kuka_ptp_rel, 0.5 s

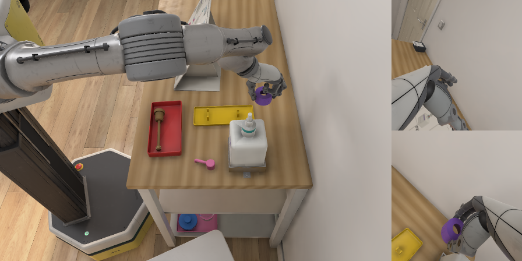R joints 100 54 -119 82 -107 37 -106, 740 -259 201, 2 0 -100, 99 -16 2, 45, tips 14 20 134, 26 81 135, 7 81 135, -11 46 60. L joints 39 60 -10 128 -132 72 -56, 609 174 449, 51 -79 -34, -78 -59 19, 104, tips 9 10 133, 25 -112 135, 7 -113 135, -11 -113 131. Torso joints 764. Base. Camera 379 -828 927, 13 57 -81, 95 -32 -8

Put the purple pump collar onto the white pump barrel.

R: PTP_REL {A1 3.60, A2 14.61, A3 1.33, A4 10.06, A5 10.22, A6 -4.23, A7 -26.53}
R: GRIP(30.1)
L: PTP_REL {A1 0.08, A2 -0.07, A3 -0.09, A4 -0.08, A5 -0.04, A6 0.03, A7 -0.02}
